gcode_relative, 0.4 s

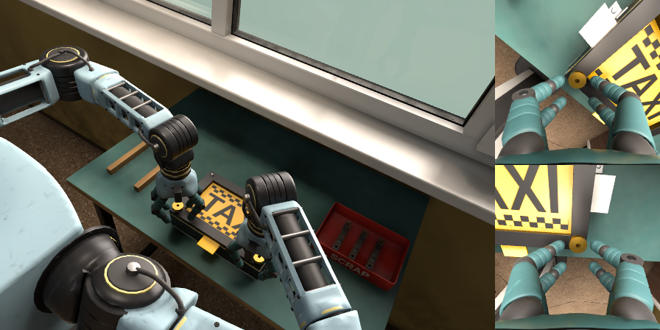R 329 -291 81, 0 0 -100, 9 -100 0, 35, tips 19 -25 131, 19 26 131, -19 25 131, -19 -26 131. L 333 -83 81, 0 0 -100, 71 -70 0, 35, tips 18 25 131, 19 -26 131, -19 -25 131, -19 25 131. Base. Camera -11 -420 731, 62 32 -72, 55 -83 10

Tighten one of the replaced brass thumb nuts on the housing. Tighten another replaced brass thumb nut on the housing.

T1 G91 G1 X10.3 Y-11.8 Z0.6 A0.2 B0.2 C51.0 S35.0
T2 G91 G1 X16.2 Y-2.1 Z-0.4 A-0.2 B-0.3 C50.9 S34.9
